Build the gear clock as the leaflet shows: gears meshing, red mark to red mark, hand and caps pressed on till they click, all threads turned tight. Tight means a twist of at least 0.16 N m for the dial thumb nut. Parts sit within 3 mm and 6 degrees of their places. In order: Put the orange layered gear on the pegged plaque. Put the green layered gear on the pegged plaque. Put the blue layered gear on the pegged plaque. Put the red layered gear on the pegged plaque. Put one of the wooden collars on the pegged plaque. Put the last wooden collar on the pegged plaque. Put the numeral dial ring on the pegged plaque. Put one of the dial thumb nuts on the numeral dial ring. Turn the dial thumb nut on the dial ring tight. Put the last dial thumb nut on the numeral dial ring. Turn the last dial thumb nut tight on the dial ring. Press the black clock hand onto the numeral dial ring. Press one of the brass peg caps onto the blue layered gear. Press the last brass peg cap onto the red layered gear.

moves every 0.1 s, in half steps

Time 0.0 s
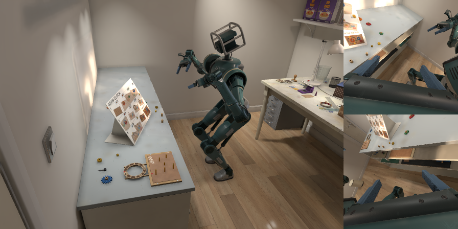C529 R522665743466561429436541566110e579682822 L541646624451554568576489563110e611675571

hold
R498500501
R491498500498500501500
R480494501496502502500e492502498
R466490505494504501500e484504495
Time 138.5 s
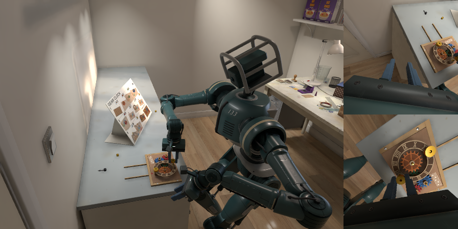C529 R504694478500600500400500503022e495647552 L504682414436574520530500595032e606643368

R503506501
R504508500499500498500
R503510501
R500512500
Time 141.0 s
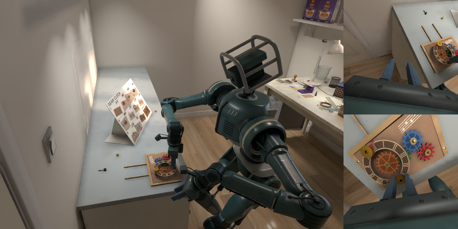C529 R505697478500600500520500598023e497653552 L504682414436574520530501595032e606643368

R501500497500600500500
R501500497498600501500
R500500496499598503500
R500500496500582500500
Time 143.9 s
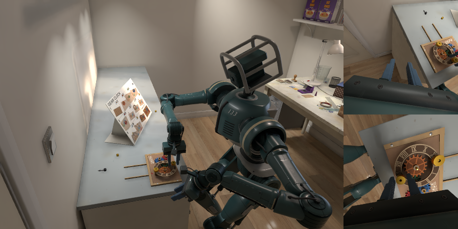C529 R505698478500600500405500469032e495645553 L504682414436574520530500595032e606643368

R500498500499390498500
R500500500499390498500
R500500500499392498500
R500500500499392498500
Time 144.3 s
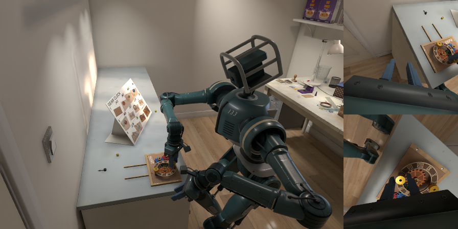C529 R505697478500600499459499409032e495644553 L504682414436574520530500595032e606643368

R498500501500392500500
R500500500500392500500
R500500500502392499500
R500500500502392499500
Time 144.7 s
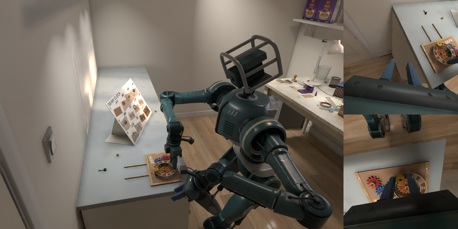C529 R505697478500600499540499408032e495642553 L504682414436574520530500595032e606643368

R500500500499392498500
R500500500499392498500
R500500500500396500500
R500498500500412500500
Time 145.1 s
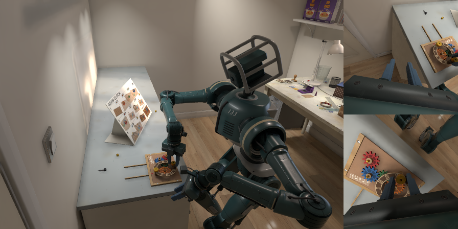C529 R505697478501600499594499467032e495641553 L504682414436574520530500595032e606643368

R500498500500440500488
R500500500500496500500
R500502500500552500500
R500502500500586500500
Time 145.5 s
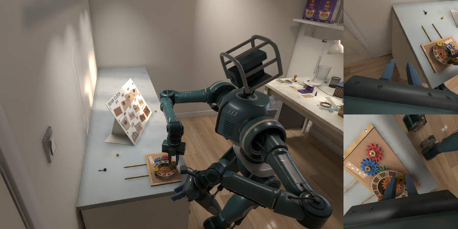C529 R505697478501600499596499473024e495640553 L504682414436574520530500595032e606643368

R500502500500600500500
R500502500501606502500
R500502500501608502500
R500500500500608500500
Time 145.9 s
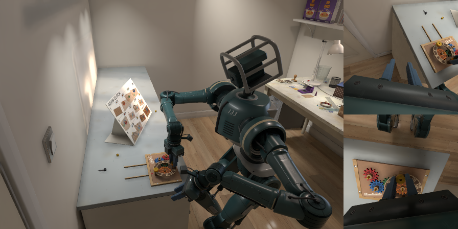C529 R505697478500600500548499412024e495642553 L504682414436574520530500595032e606643368

R500500500500608500500
R500500500500606500500
R500500500499606503500
R502500499499608503500
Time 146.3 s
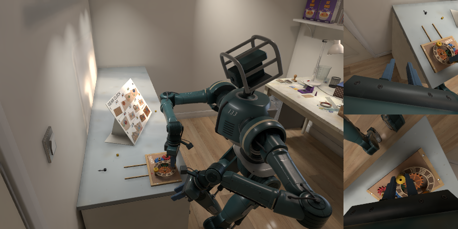C529 R505697478500600499469500405024e495643553 L504682414436574520530500595032e606643368

R502500499500608500500
R501500497500606500500
R501500497500606500500
R499502498498608501500
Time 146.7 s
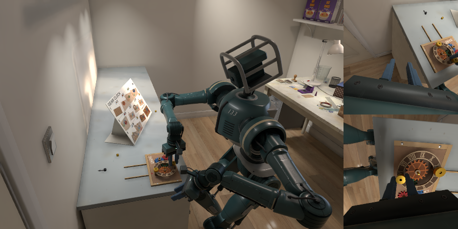C529 R505697478501600500409500458024e495645553 L504682414436574520530500595032e606643368

R499502498499608503500
R500500500501608502500
R500500500500606500500
R500502500500606500500
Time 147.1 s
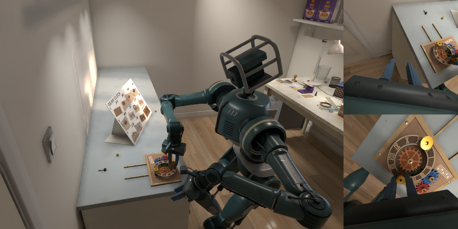C529 R505697478500600500408500538023e495647553 L504682414436574520530500595032e606643368

R500502500501608502500
R502502499501608502500
R502502499501606502500
R502500499500606500500
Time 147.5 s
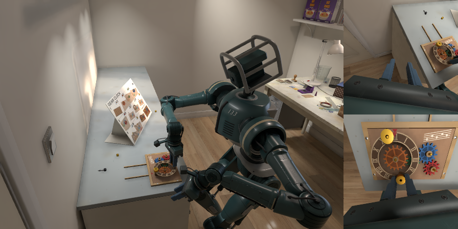C529 R505697478500600500465500594023e496649552 L504682414436574520530500595032e606643368

R502500499498604501500
R502500499500588500500
R502500499500564500500
R502500499500534500500
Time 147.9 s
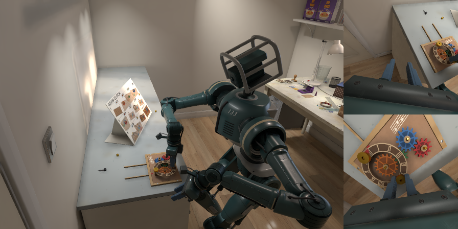C529 R505697478501600500530500595023e496652552 L504682414436574520530500595032e606643368

hold
R504500498500502500500
hold
hold
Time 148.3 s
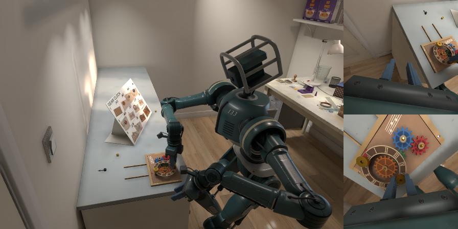C529 R505697478500600500536500593023e496652552 L504682414436574520530500595032e606643368

R500500500500500500500
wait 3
R502500499500466500510
R501500497499432498509
R499500498499412498500
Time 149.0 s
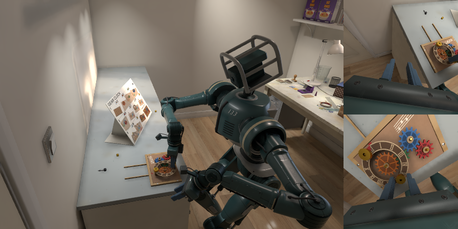C529 R505697478501600500511500599032e496651552 L504682414436574520530500595032e606643368

R500500500500400500500
R501500502500394500500
R500500500500392500500
R498500501500392500500
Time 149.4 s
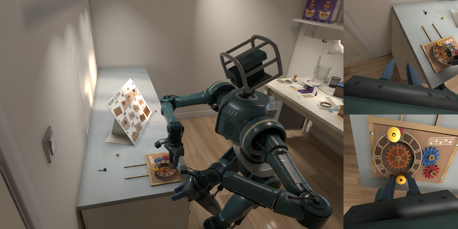C529 R505697478500600500437500577032e496648553 L504682414436574520530500595032e606643368

R500500500501392497500
R500500500501394497500
R500500500499394498500
R500500500500392500500
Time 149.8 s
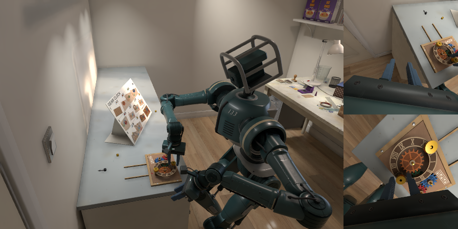C529 R505697478500600500400500506032e495646553 L504682414436574520530500595032e606643368

R500500500500392500500
R500500500499394498500
R498500501499394498500
R500500500500394500500
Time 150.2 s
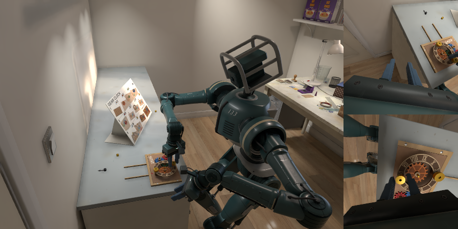C529 R505697478500600499428500431032e495644553 L504682414436574520530500595032e606643368

R500500500500392500500
R500498500501392497500
R500498500501394497500
R500500500500394500500
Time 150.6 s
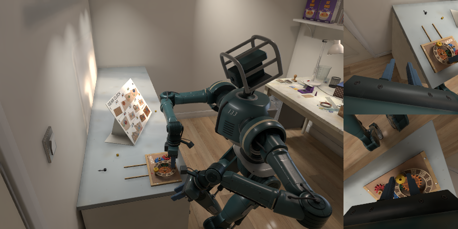C529 R505697478501600499501499400032e495642553 L504682414436574520530500595032e606643368

R500502500500392500500
R500500500499392498500
R500500500499394498500
R500500500500394500500
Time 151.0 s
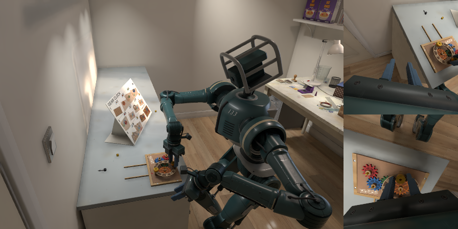C529 R505697478501600499574499433032e495641553 L504682414436574520530500595032e606643368

R500500500500396500500
R500498500500414500500
R500500500500442500488
R500500500500496500500
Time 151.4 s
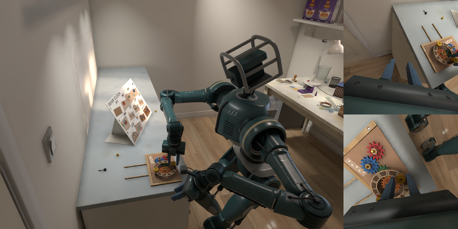C529 R505697478501600499600499490026e495640553 L504682414436574520530500595032e606643368

R500500500500550500500
R500500500500586500500
R500500500500602500500
R500500500500606500500
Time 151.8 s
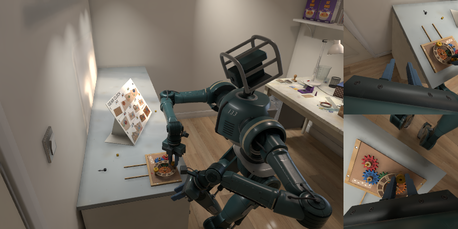C529 R505697478501600499579499439024e495641553 L504682414436574520530500595032e606643368

R500500500501606502500
R500500500501608502500
R500500500500608500500
R500500500500606500500
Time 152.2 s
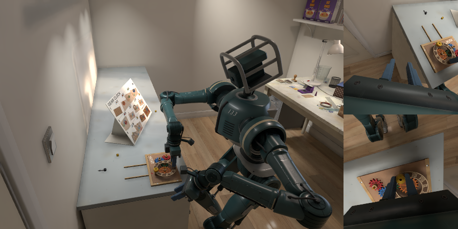C529 R505697478500600499509499400024e495642553 L504682414436574520530500595032e606643368

R500500500500606500500
R502500499501608502500
R501500497501608502500
R499500498498608501500
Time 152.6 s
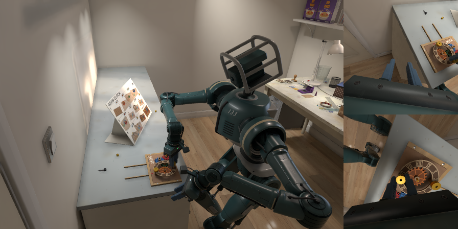C529 R505697478500600500433500426023e495644553 L504682414436574520530500595032e606643368

R497500499498608501500
R498500501501606502500
R500500500501606502500
R500500500501608502500
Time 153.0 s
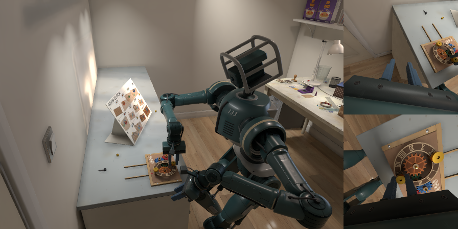C529 R505697478500600500400500498023e495646553 L504682414436574520530500595032e606643368

R500500500501608502500
R500500500501606502500
R502500499499606503500
R502500499499608503500
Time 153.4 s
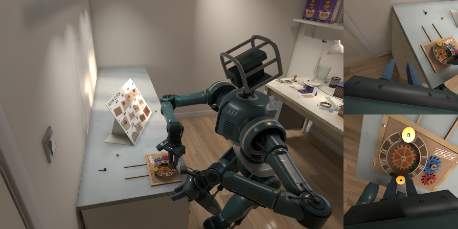C529 R505697478500600500431500572023e496648553 L504682414436574520530500595032e606643368

R502500499500608500500
R502500499500606500500
R502500499500604500500
R502500499500586500500
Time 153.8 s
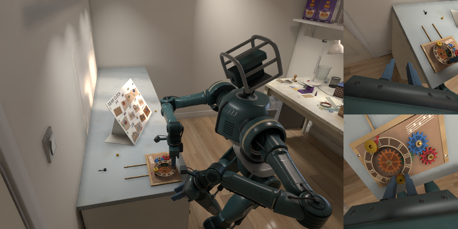C529 R505697478500600500505500600023e496650553 L504682414436574520530500595032e606643368

R502500499500564500500
R502500499500536500500
hold
hold
